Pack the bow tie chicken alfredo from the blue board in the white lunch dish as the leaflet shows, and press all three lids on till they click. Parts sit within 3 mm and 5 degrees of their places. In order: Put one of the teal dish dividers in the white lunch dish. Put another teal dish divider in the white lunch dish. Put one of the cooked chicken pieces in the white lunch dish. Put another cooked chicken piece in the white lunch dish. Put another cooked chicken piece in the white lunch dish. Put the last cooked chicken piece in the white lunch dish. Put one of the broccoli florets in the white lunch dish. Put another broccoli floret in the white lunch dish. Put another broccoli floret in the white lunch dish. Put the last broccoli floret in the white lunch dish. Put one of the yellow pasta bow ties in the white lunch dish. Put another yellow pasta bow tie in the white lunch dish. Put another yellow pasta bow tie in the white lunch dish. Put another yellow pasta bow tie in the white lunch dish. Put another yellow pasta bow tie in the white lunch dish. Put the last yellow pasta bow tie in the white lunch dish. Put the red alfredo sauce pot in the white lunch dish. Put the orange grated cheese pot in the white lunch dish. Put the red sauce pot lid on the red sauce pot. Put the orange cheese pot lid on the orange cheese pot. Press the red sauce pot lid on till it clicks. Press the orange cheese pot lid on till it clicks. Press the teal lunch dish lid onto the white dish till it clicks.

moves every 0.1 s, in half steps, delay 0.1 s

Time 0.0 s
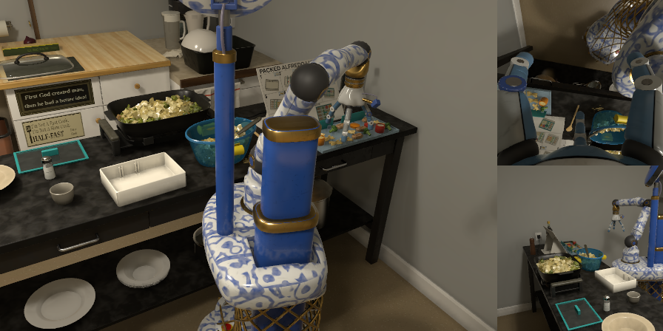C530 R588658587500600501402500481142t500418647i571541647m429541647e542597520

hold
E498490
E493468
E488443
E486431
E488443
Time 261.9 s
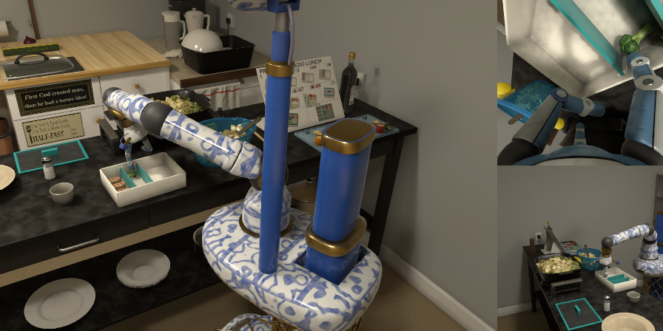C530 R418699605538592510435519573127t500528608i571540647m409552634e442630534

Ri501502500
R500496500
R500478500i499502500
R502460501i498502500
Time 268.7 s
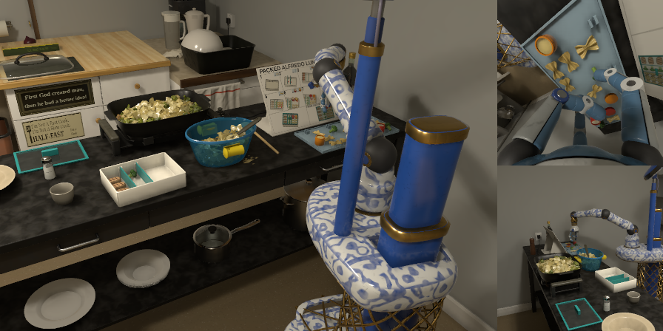C530 R596690691500600499556501583046t500528602i528516647m472516647e572622614

R550546536502522500500
R536532526502514500500
R518516514
hold
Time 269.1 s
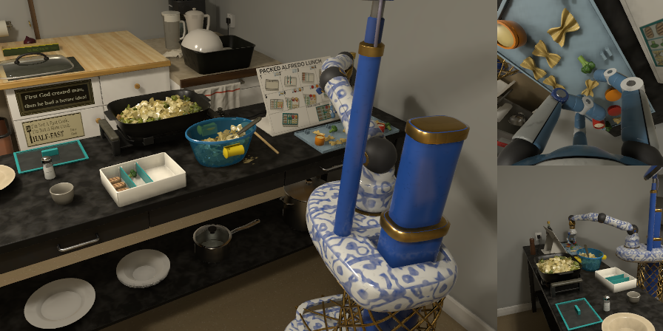C530 R604697697500600499565501576046t500528602i528516647m472516647e579630620

hold
hold
hold
hold
hold
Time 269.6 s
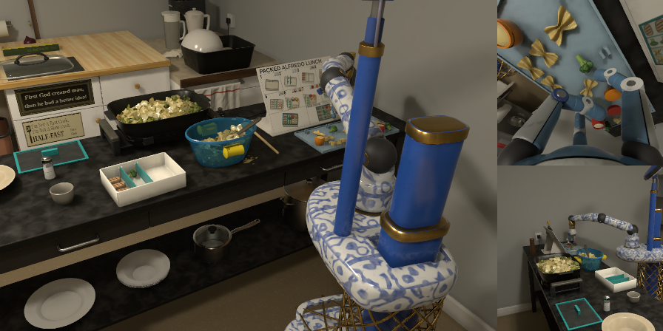C530 R604697697500600500565500576046t500528602i528516647m472516647e579630620

hold
hold
hold
hold
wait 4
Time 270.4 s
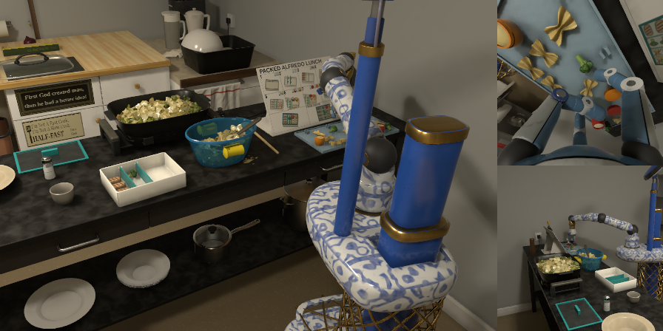C530 R604697697500600500565500576046t500528602i528516647m472516647e579629620

hold
hold
hold
hold
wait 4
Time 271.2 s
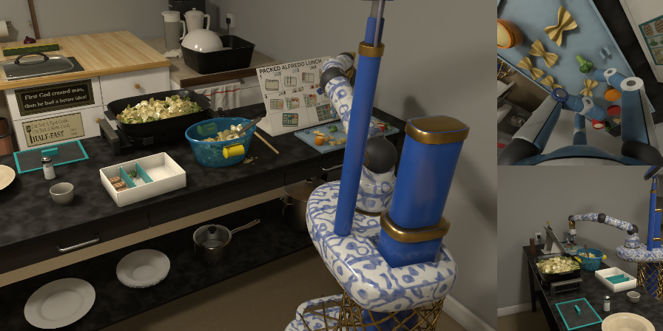C530 R604697697500600500565500576046t500528602i528516647m472516647e579629620

hold
hold
hold
hold
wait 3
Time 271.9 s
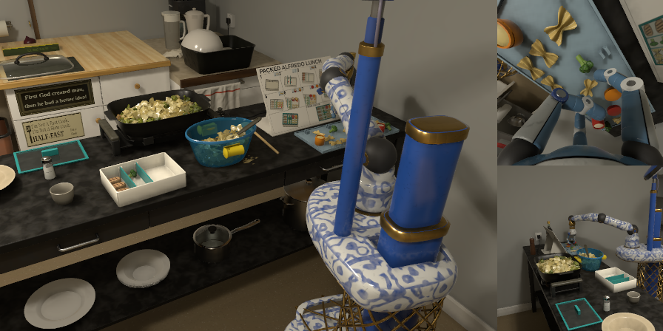C530 R604697697500600500565500576046t500528602i528516647m472516647e579629620

hold
hold
R486526502
R474550504
R478552504
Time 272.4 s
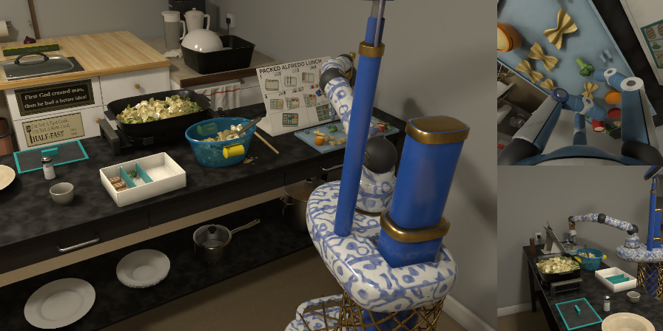C530 R601703697500600500565500576046t500528602i528516647m472516647e577632620

R490542502
R498532500
R500522500
R500512500
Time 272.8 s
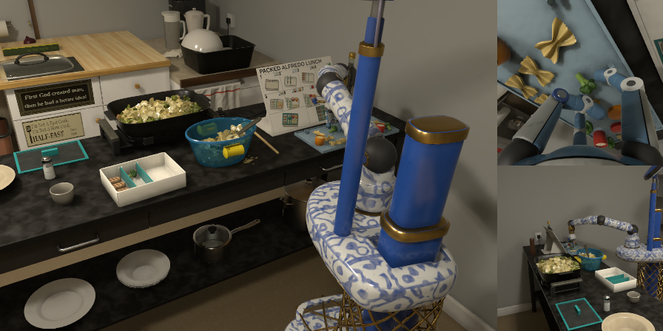C530 R600710698500600500565500576046t500528602i527516647m472516647e576635621

hold
Ri502501500
R500500500i503503500
Ri505504501
Ri505505501
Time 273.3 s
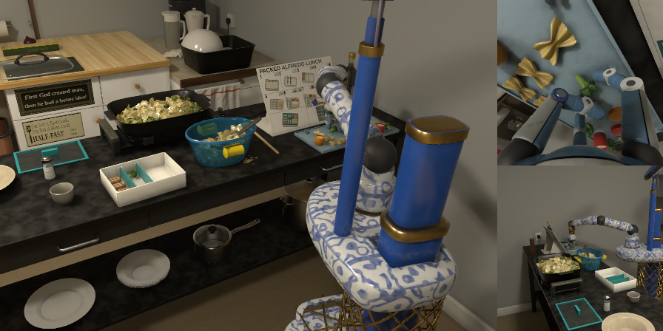C530 R600710698500600500565500576045t500528602i527515646m472516647e576635621

Ri505505502
hold
Ri503502501
Ri501501501
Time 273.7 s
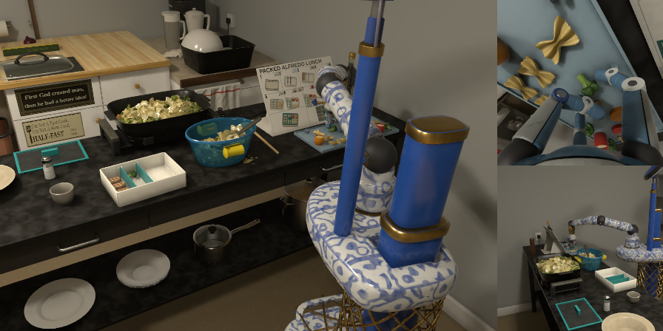C530 R600710698500600500565500576047t500528602i529518647m472516647e576634621

R500496500i500499500
R500470500i498498500
R500442500i498497499e502482494
R500436500i498499499
R500450500
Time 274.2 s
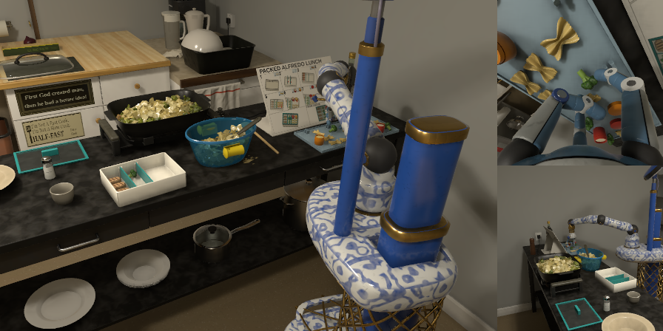C530 R600702698500600500565500576046t500528602i528516647m472516647e576631620

R502474500
R500490500
hold
Ri501500500
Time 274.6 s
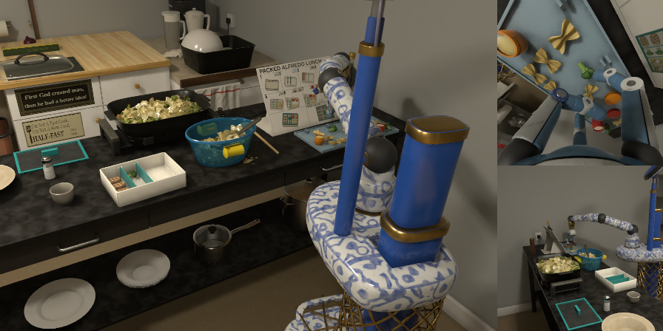C530 R600697698500600500565500576045t500528602i527516646m472516647e577630620

hold
hold
hold
hold
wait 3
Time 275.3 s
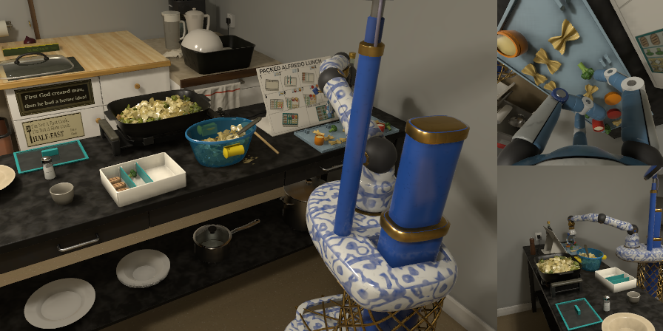C530 R600697698500600500565500576046t500528602i528516646m472516647e577630620

hold
hold
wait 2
R526500498500478500500
R550500496500456500500
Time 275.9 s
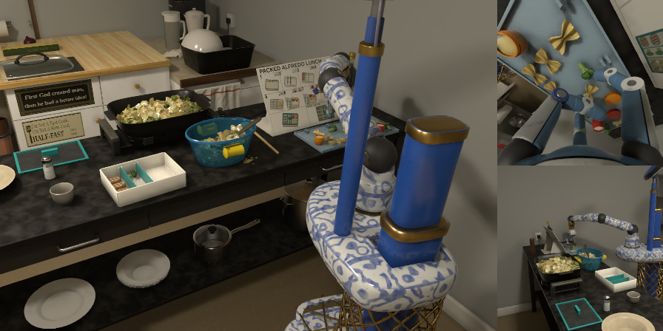C530 R601697698500600500561500579046t500528602i528516646m472516647e578630620

R562498494500442500500
R560500494500438500500
R558500496500434500500e532498506
R554498496500432500500
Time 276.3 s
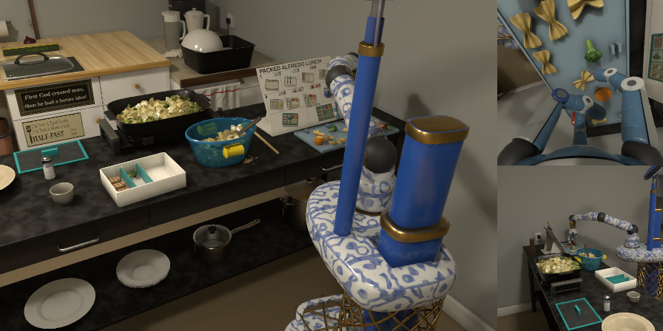C530 R614698697500600500520500598046t500528602i528516646m472516647e585628621

R552498496500432500500
R552498496500432500500
R552500496500434500500
R554500496500434500500
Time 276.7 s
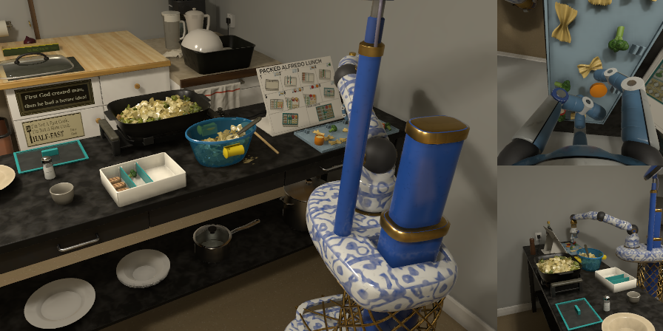C530 R627697696500600500465500594046t500528602i528516646m472516647e593627622

R558500496500436500500
R560500496500440500500e538508506
R552500496500452500500
R538498496500466500500
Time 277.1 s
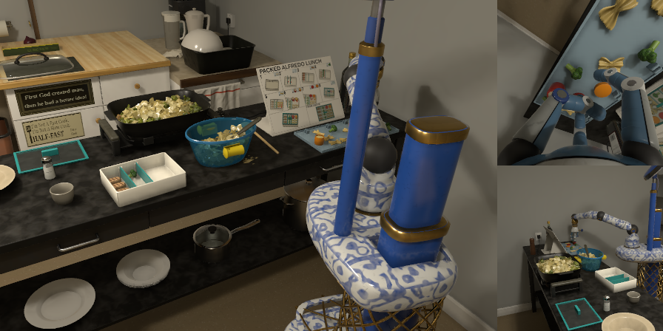C530 R637697696500600500434500575046t500528602i528516646m472516647e601628623

R522500496500482500500
hold
hold
hold
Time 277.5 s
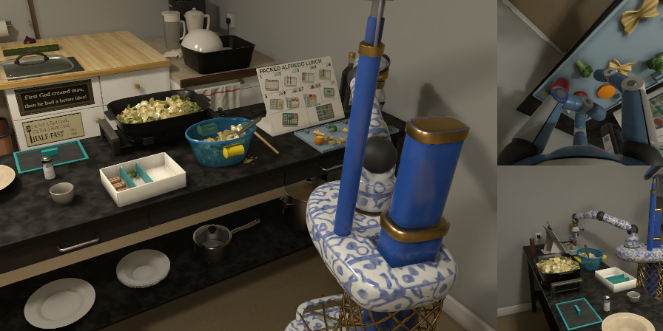C530 R640697695500600500428500570046t500528602i528516646m472516647e603628623

hold
hold
hold
hold
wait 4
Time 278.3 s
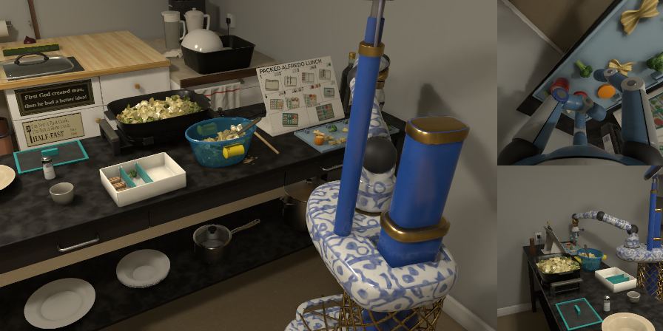C530 R640697695500600500429500570046t500528602i528516646m472516647e603628623

hold
hold
hold
hold
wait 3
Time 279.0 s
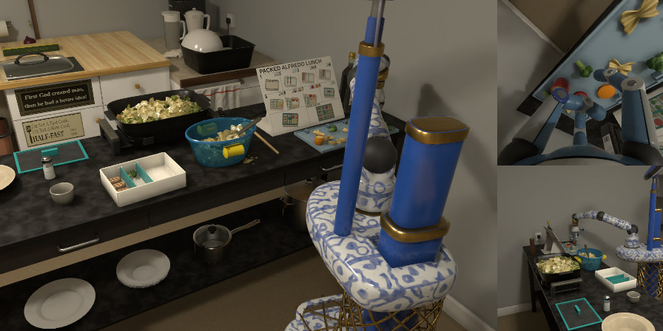C530 R640697695500600500429500570046t500528602i528516646m472516647e603628623

hold
hold
hold
hold
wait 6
